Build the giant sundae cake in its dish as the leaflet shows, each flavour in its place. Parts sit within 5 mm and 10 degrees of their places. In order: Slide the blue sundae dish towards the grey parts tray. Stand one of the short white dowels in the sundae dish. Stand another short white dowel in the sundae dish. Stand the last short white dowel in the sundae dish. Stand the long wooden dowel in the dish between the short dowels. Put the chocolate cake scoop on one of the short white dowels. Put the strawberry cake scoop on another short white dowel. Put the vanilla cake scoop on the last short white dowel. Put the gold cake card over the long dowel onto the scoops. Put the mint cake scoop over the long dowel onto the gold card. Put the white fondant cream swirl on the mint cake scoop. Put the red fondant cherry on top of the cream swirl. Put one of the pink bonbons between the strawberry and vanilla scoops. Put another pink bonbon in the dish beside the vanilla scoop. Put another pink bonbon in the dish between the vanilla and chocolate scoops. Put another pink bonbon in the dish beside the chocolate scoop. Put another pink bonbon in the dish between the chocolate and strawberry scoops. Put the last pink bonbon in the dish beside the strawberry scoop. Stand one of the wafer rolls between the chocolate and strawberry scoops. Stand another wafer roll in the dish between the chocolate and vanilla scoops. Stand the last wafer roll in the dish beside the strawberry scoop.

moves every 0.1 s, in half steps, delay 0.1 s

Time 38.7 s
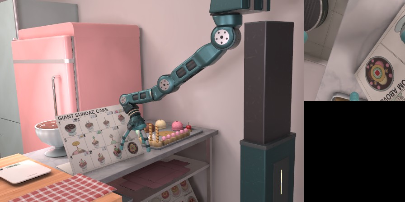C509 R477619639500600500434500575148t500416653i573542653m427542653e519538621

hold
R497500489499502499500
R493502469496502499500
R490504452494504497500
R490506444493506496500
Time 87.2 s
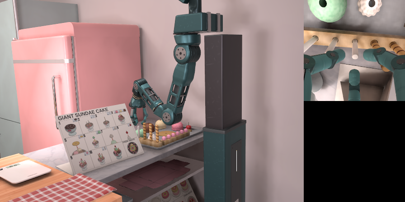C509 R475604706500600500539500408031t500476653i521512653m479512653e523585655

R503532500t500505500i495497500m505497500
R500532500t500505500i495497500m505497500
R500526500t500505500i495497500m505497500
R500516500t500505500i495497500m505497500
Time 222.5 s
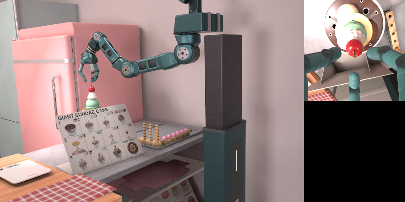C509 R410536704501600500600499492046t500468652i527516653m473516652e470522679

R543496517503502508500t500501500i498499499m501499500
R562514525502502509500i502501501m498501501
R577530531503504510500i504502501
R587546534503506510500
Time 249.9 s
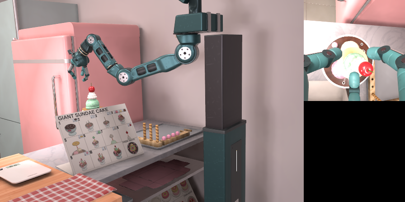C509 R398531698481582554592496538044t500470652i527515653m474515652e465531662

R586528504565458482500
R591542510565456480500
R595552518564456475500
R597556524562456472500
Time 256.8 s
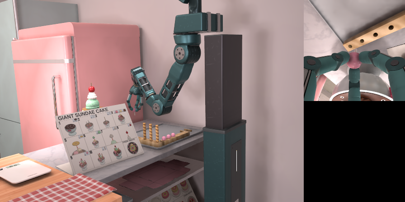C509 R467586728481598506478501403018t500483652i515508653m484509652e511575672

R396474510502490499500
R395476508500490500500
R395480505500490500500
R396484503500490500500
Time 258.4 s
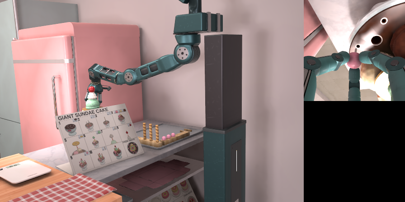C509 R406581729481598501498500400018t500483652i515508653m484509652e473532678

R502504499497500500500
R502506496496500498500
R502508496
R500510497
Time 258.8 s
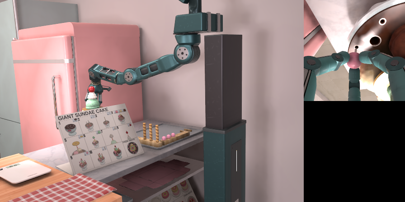C509 R406582728482598499498499400018t500483652i515508653m484509652e473532678

R500514500
R500512500
R500510500
R500512500
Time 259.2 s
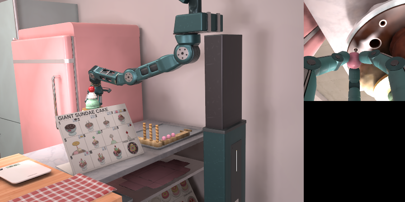C509 R406584728482598499498499400018t500483652i515508653m484509652e473532678

R500512500
R500512500
R500512500
R500512500
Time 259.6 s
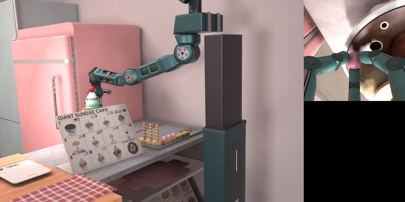C509 R406587728482598499498499400018t500483652i515508653m484509652e473533678

R500510500
R500510500
R500510500
R501508502
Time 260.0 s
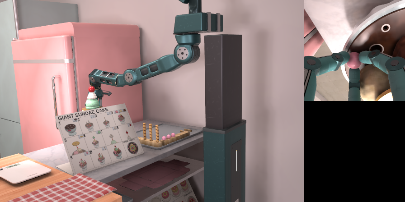C509 R406589728482598499498499400018t500483652i515508653m484509652e473533678

hold
hold
Rt500503498i495497497m504497498
R500500500t500501499i499499499m501499499
R501492502t500499500i501500500m499500500
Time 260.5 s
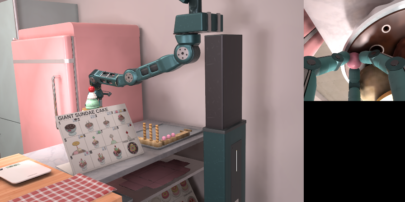C509 R406590728482598499498499400018t500483652i515508653m484509652e473533678

R504480502499502498500t500499500i501501500m499501500
R523474507496504498500t500498500i502501500m498501500
R547474512493506498500t500497500i502501500m498501500
R576480517489510496500t500494500i506504500m495503500
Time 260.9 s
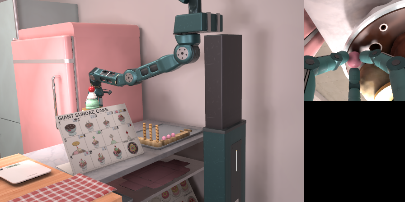C509 R407586729483598498497498400022t500481652i516509653m482510653e474534679

R596482522488514494500t500489501i510506500m493504499
R606486519488514494500t500491500m494503499
R611492515489514496500
R613502508489512496500
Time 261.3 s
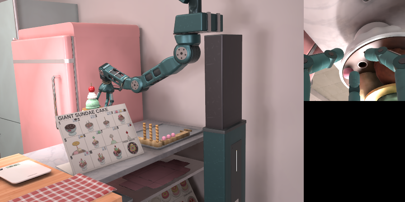C509 R426582732485599492488490401042t500471653i525514653m474515652e483545682

R614510503492512496500
R612520497494510495500
R611528492495510496500
R607536485496508495500
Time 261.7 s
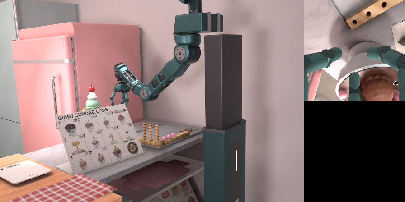C509 R449584733486598488479485403045t500469652i527515653m473516652e495558683

R604544477498506497500
R599548471496504495500
R597548468495502496500
R598544467492502496500
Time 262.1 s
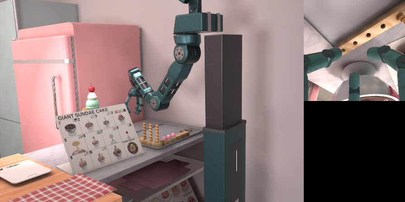C509 R471593729487598487474484405045t500469652i527515653m473516652e509571678

R600542465489504496500
R601536467489504496500
R602534469490504497500
R602534469492506499500
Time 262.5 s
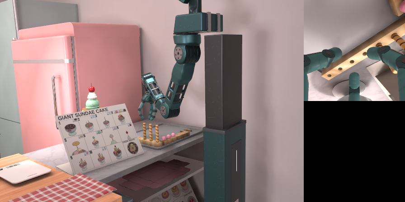C509 R493601721488597481471478407045t500469652i527515653m473516652e523580670

R598536467494508499500
R593538466497506500500
R584538468500506500500
R568534473502506499500
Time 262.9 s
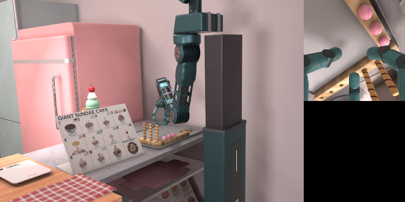C509 R514609714487597478467474409045t500469652i527515653m473516652e535586660

R551528478503504500500
R536522485503502500500
R526516488
R514508495502500499500
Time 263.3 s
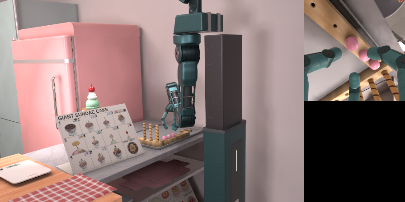C509 R526615709486597479464476410045t500469652i527515653m473516652e540588649

hold
hold
hold
R497512502t500504501i495497500m503498501
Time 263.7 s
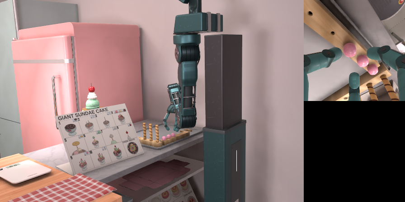C509 R527616709486597480464476410045t500469652i527515653m473516652e541588648

R496522505501500502500
R498528504t500505500i495497500m504498500
R501530502t500506500i495497500m505497500
R502524499t500506500i495497500m505497500
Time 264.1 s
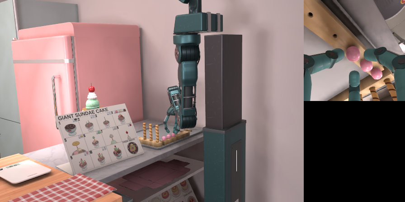C509 R527621709485597481464476410035t500474653i522513653m476514653e541588646

R500514500t500506500i495497500m505497500
Rt500506500i495497500m505497500
R500502500t500506500i495497500m505497500
Rt500506500i495497500m505497500
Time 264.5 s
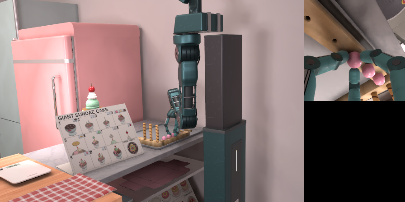C509 R527623709485597481464476410021t500482653i516509653m482510653e541589645

Rt500500499i499499499m505497499
Rt500504498i494497497m505497497
Rt500507497i492495496m507496496
Rt500506498i493496497m505497497
hold
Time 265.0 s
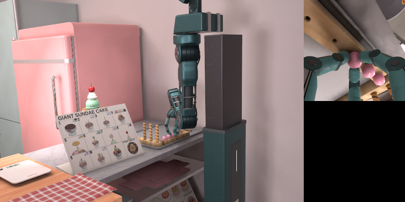C509 R527623709485597481464477410018t500483653i515509653m484509653e541589645

R500498500
R499488498
R499474498
R498458501
R497446502
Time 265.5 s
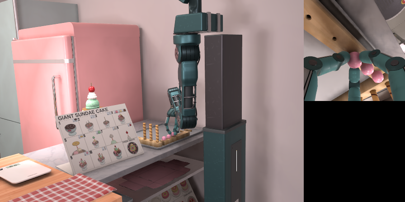C509 R527621709485597481464477410018t500483653i515509653m484509653e541589646

R484440505502500499500
R469440512503498500500
R448448521504496502500i493495496m506497497
R427456526505494504500i494496497m505497498
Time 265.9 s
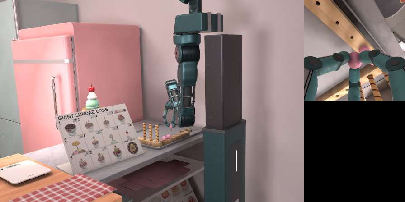C509 R524609711486597482465478409018t500483653i515509653m484509653e539587653

R411464529508494504500i494496497
R404470526508494504500i494496497
R400472525508494504500i494496497
R399472523507494502500
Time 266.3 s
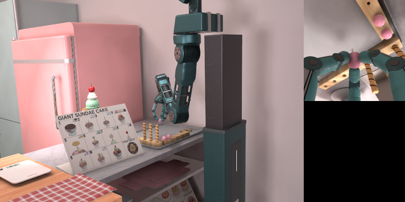C509 R506601716484598487469482407018t500483653i515509653m484509653e531584662

R399470520507496502500
R399468517507496502500
R401466513507496502500
R400464512
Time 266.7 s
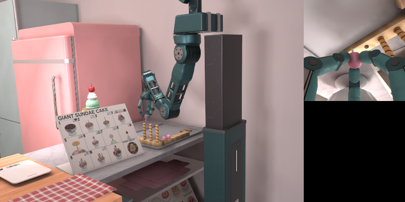C509 R485594721484598491472487405018t500483653i515509653m484509653e519579670

R401462509503498500500
R401462506502500499500
R400464505500500497500
R400464505
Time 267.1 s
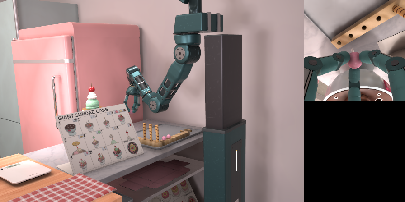C509 R463587723484599493474489404018t500483653i515509653m484509653e504570675

R398468503498498497500
R398476503494498495500t500506497i493495496m506497497
R401486506492498496500i492495496m507496497
R411496509492498496500t500507497i492494496m507496496
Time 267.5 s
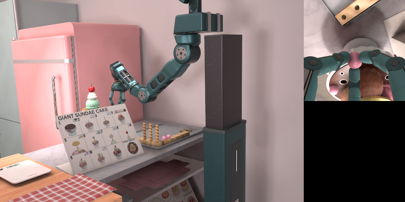C509 R442580724488599490474488404018t500483653i515509653m484509653e489556679

R426504509493496498500i492495496
R442506507494496499500i492495496
R461506508497496500500i492494496m507496497
R475504507498496501500
